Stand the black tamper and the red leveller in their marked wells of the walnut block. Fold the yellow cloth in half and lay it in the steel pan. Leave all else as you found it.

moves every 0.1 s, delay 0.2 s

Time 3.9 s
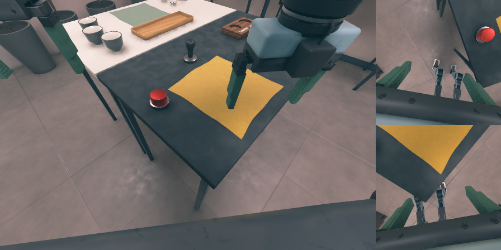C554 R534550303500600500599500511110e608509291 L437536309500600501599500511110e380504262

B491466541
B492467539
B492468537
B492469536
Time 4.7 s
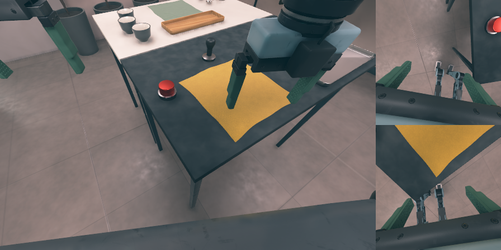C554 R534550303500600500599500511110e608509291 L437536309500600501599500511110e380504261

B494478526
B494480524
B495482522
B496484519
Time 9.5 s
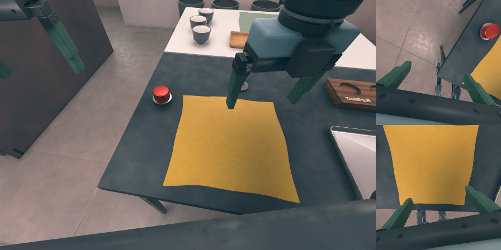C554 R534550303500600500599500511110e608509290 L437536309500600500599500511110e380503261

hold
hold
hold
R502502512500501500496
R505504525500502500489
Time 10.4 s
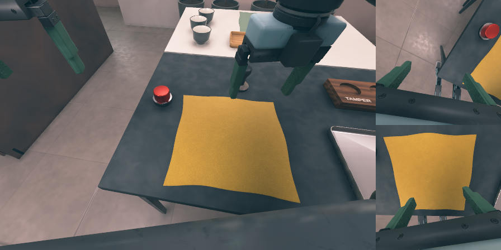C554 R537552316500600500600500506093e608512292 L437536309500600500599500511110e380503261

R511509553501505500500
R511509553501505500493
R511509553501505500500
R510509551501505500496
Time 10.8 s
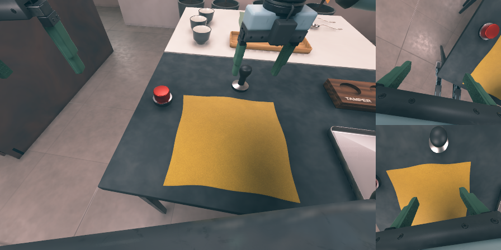C554 R542556339500600499600500499080e603516296 L437536309500600500599500511110e380503261

R509508542501504500500
R506506531501503500500
R503502517
hold
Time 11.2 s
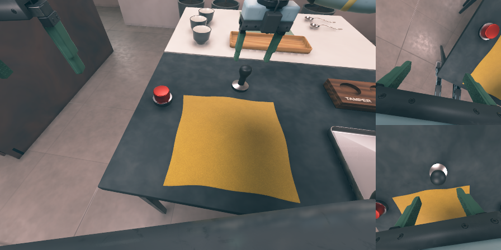C554 R546560358500600499600500492075e594518301 L437536309500600500599500511110e380503261

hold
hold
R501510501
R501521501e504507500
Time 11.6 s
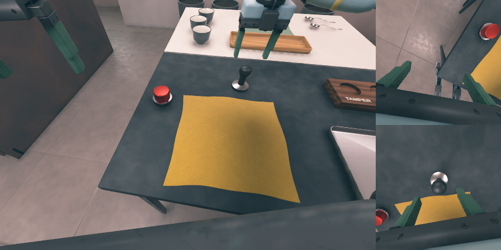C554 R546560361500600500600500492075e593518302 L437536309500600500599500511110e380503261

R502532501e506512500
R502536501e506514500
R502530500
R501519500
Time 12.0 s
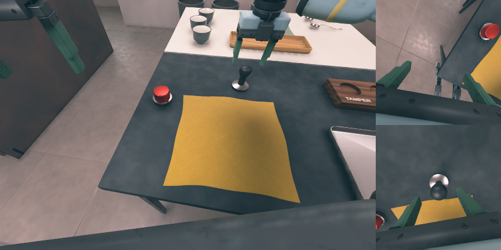C554 R547571361500600500600500492075e595523302 L437536309500600500599500511110e380504261

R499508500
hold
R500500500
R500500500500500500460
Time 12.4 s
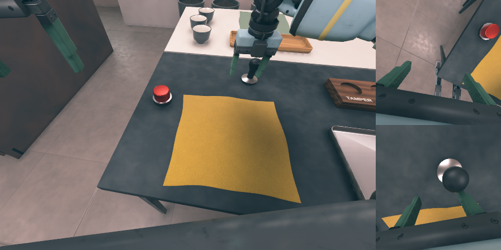C554 R547577361500600500600500492075e596525302 L437536308500600500599500511110e380503261

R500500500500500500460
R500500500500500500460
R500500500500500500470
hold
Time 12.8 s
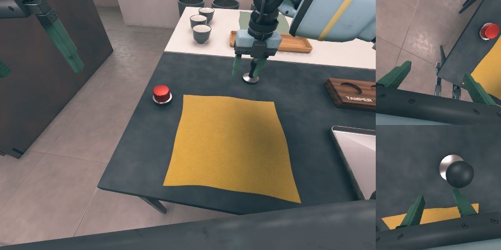C554 R547577361500600500600500492045e596525302 L437536308500600500599500511110e380503261

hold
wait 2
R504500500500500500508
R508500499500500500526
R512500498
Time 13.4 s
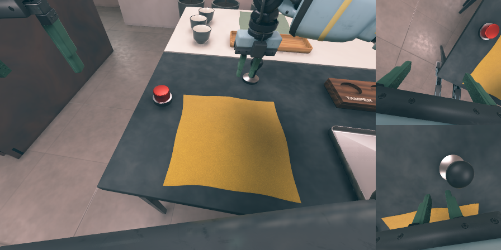C554 R548577361500600500600500492032e597525302 L437536308500600500599500511110e380503261

R516499498500500500528
R519499501
R519500506500500500508
R514501516
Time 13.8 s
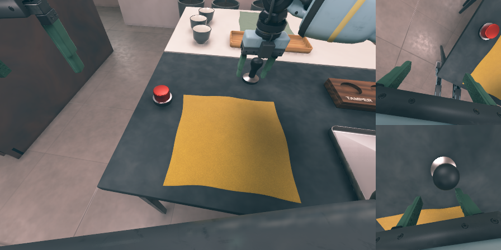C554 R554577361500600500600500492074e601525300 L437536308500600500599500511110e380503261

R508500524
R503500523
R501500516
R501500508
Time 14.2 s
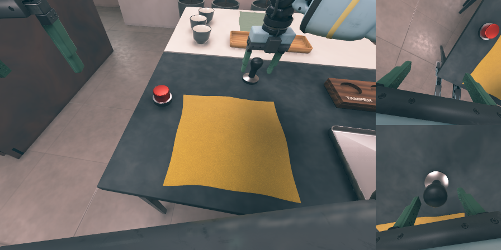C554 R559577369500600500600500492078e596526302 L437536308500600500599500511110e380503261

hold
hold
R500500500500500500460
R500500500500500500460
R500500500500500500460
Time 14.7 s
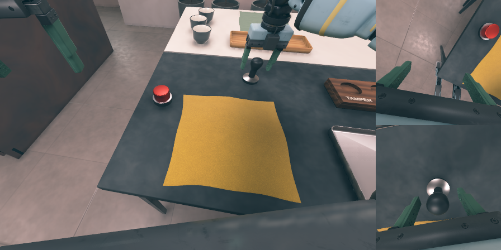C554 R559577371500600500600500492078e594526303 L437536308500600500599500511110e380503261

R500500500500500500467
hold
hold
hold
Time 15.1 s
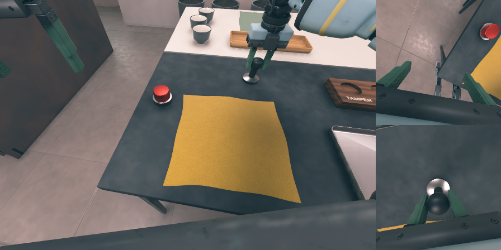C554 R559577371500600500600500492039e594526303 L437536308500600500599500511110e380503261

hold
R500491500
R502481499500501500500
R511470497500502501500
R522466494500504500500
R536475490500507500500
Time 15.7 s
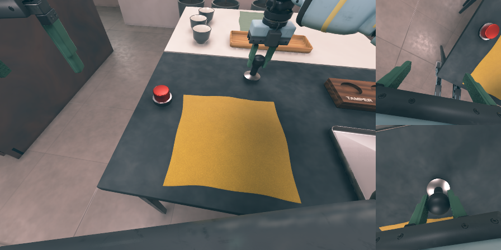C554 R560572370500600500600500491039e595523302 L437536308500600500599500511110e380503261

R545490487500509500500
R549499487500510500500e534498480
R549500487500510500500
R549500486500509500500
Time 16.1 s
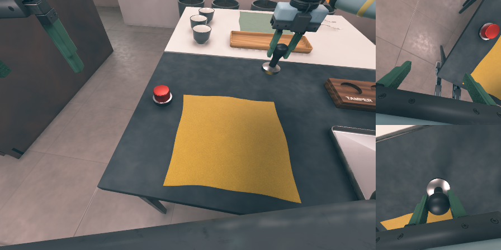C554 R576564366500600500598500480039e607521295 L437536308500600500599500511110e380503261

R549502486500509500500
R549501487500510500500
R549501486500510500500
R549500486500509500500
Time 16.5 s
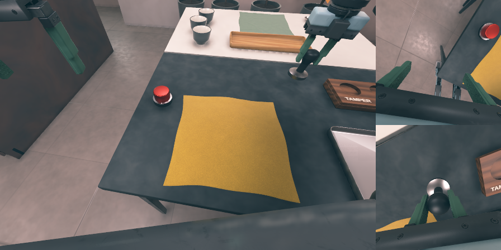C554 R598566360500600500594500466039e620523286 L437537309500600500599500511110e380504261

R549500487500509500500
R548500487500510500500
R546501487500509500500
R538501489500507499500
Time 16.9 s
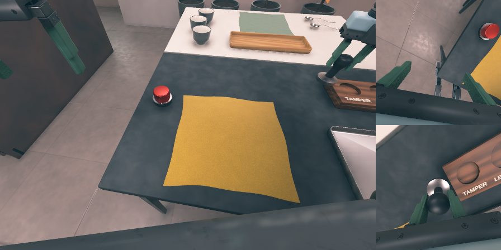C554 R619566355500600500588500452039e627525278 L437537309500600500599500511110e380504261

R528500492500506499500
R514499496
hold
hold
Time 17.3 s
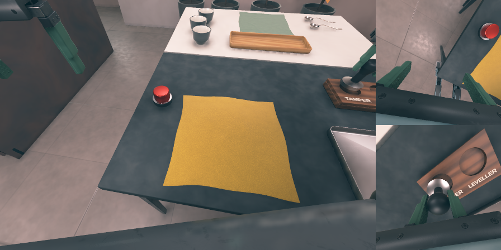C554 R634567350500600500582500443039e630526274 L437537309500600500599500511110e380504261

hold
hold
R500500500
R501502500
R501504500e500497500
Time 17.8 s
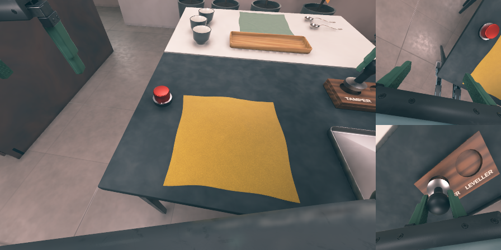C554 R635567350500600500582500443039e630526275 L437537309500600500599500511110e380504261

R500505499
R500504500
R500504500
R500504500
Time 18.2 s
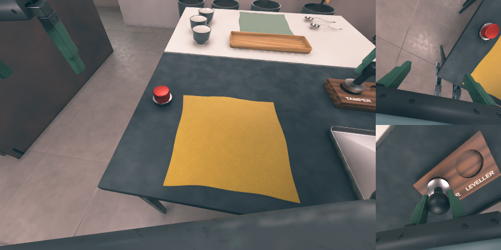C554 R635569350500600500583500444039e631526274 L437536309500600500599500511110e380503261

R500505500
R500505500
R500504500
R500504499
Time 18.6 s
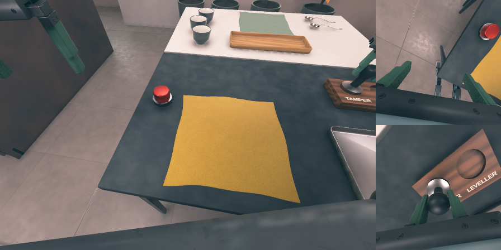C554 R635572350500600500583500444039e631527274 L437536309500600500599500511110e380503261

R500503499
R500499500
hold
hold
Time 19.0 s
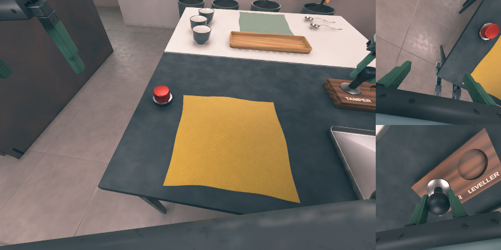C554 R635573350501600500583500444039e631527274 L437536309500600500599500511110e380504261

hold
hold
hold
R500500499500500500525
hold
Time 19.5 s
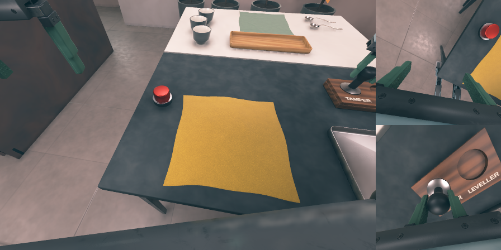C554 R635573350500600500583500444039e631527274 L437536309500600500599500511110e380503261

hold
R500500500
hold
hold
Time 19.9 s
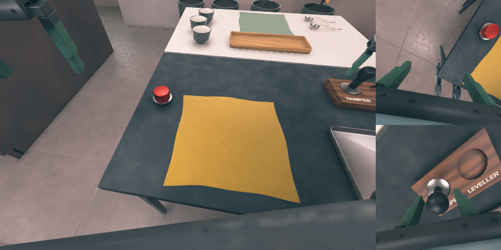C554 R635573350500600500583500444064e631527274 L437536309500600500599500511110e380503261

R500491500 L489500499
R499480500 L476500497
R492466499500499500500 L462500495
R484460499500497500503 L454500495
R471467498501495500500 L459500495e482509478
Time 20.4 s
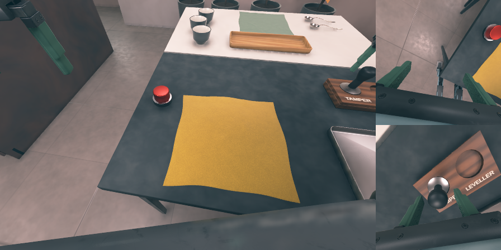C554 R634565350500600500583500444064e630525274 L428536307500600500599500511110e375506257

R459480497502493500500 L470500497e488505483
R452493497502492500500 L485499498
R450502498502492500500 L495500499
R449506498501491500500e496497504
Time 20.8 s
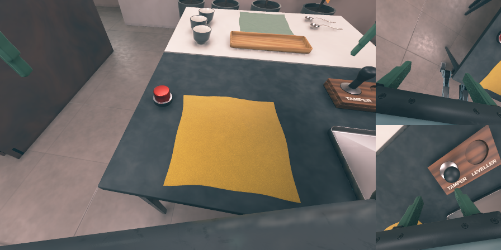C554 R617554349500600503588501452067e629522275 L414536306500600500599500511110e369509250

R448506497501491500503
R448506497502491500500
R448506497502491500500
R449506497502492500500
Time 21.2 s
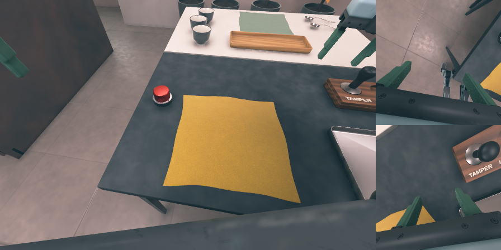C554 R595557348501600505594501465070e627521278 L414536306500600500599500511110e369509249

R449506497502492500503
R449506497502491500500e484494515
R449506497502491500500
R449505497502492500500
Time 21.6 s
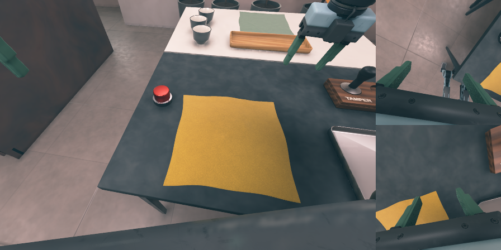C554 R572560347500600509597502477073e621520284 L414536306500600500599500511110e369509249

R449506497502492501503
R448506497502491501500
R448506497502491500500e471495519
R449506497502491499500
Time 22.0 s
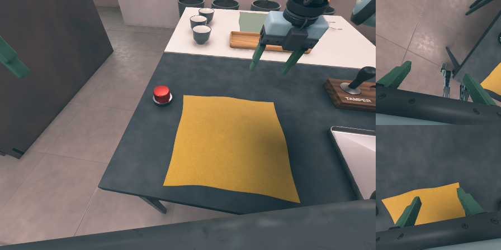C554 R549562345499599512599503490076e611519292 L414536306500600500599500511110e369509250

R449505497502491500503
R449506497502491500500
R448506497502492500500
R448506497502492500500e462497513
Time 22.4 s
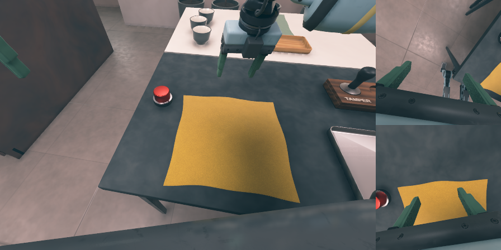C554 R527565344498599514600502504079e596518300 L414537306500600500599500511110e369510250

R449505497502491500503
R449505497502491500500
R449506497502491500500
R448506497503491501500
